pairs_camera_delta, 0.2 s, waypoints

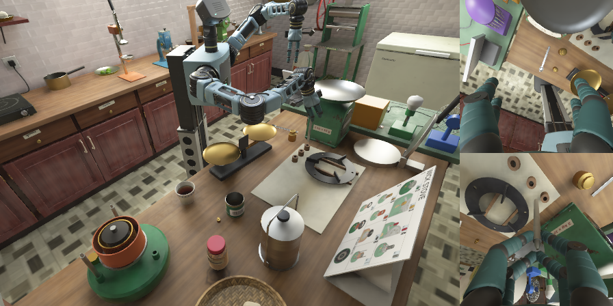R 403 -173 1153, 43 70 58, -7 -61 79, 6, tips 19 -10 131, 19 12 132, -19 5 130, -19 -5 130. L 329 -506 1277, 5 79 61, -24 60 -76, 112, tips 19 66 131, 19 -66 131, -19 -66 131, -19 66 131. Base. Camera 815, -5 -79 -61

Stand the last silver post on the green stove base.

R: position x=-58 y=+24 z=-67 rotation rx=+0.6 ry=+11.1 rz=+9.3 grip=-6 thumb thumb_x=+0 thumb_y=+17 thumb_z=-8 index index_x=+0 index_y=-27 index_z=-14 middle middle_x=+0 middle_y=-20 middle_z=-12 ring ring_x=+0 ring_y=+20 ring_z=-12 | L: position x=+0 y=+0 z=-1 rotation rx=+0.1 ry=+0.1 rz=-0.1 | base forward=+0 left=+0 turn_left=+0.0
